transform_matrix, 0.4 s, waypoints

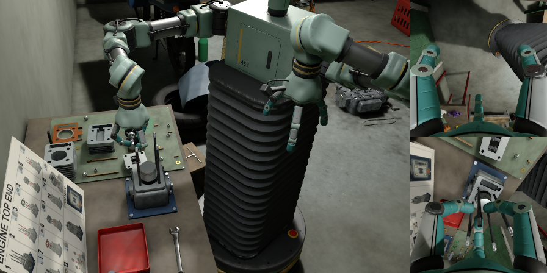R 541 -87 199, -1 1 -100, -77 64 1, 19, tips 0 -18 132, 15 9 132, -15 9 133. L 339 302 386, 0 0 -100, 0 -100 0, 142, tips 0 82 147, 71 -41 147, -71 -41 147. Base. Camera 1050 670 971, -57 -53 -63, -70 71 3
right matrix: -0.636 -0.772 -0.006 0.541 -0.772 0.636 0.006 -0.087 -0.001 0.008 -1.000 0.199; gripper: 0.019; thumb: 0.000 -0.018 0.132; index: 0.015 0.009 0.132; middle: -0.015 0.009 0.133
left matrix: 1.000 0.002 -0.001 0.339 0.002 -1.000 -0.003 0.302 -0.001 0.003 -1.000 0.386; gripper: 0.142; thumb: 0.000 0.082 0.147; index: 0.071 -0.041 0.147; middle: -0.071 -0.041 0.147
base: 0.000 0.000 0.000

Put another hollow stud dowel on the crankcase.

right matrix: -0.820 -0.572 -0.002 0.561 -0.572 0.820 -0.001 -0.155 0.002 0.000 -1.000 0.221; index: 0.015 0.008 0.132
left matrix: 1.000 0.002 -0.001 0.338 0.002 -1.000 -0.003 0.303 -0.001 0.003 -1.000 0.386
